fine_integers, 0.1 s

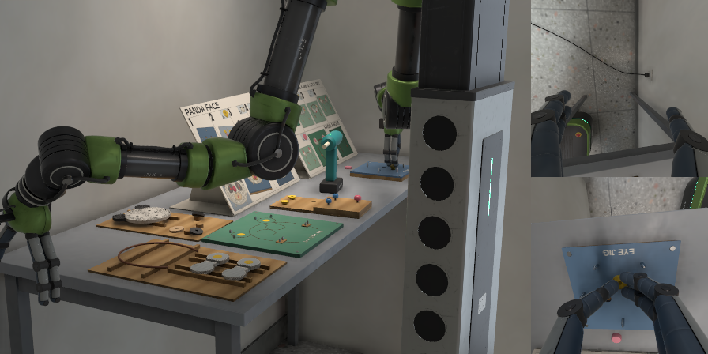R 326 -692 44, 1 -7 -100, -15 99 -7, 1, tips 0 -9 145, 12 9 147, -12 9 147. L 391 646 67, 12 12 -99, 99 -1 12, 126, tips 0 75 145, 12 -74 147, -12 -74 147. Base. Camera -563 1332 495, 55 -81 -23, -83 -56 0
32587,-69226,4436,-2340,31241,-1037,125,0,-920,14509,1151,921,14679,-1152,909,14693,39068,64587,6723,-22186,-22052,-2686,12610,0,7519,14543,1152,-7409,14653,-1151,-7409,14653,0,0,0

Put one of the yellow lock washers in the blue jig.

32725,-69197,4091,-2345,31243,-1038,5,0,-288,14238,1151,395,14461,-1151,395,14479,39078,64563,6735,-22189,-22056,-2698,12610,0,7520,14542,1151,-7410,14652,-1152,-7410,14652,-13,-17,-1
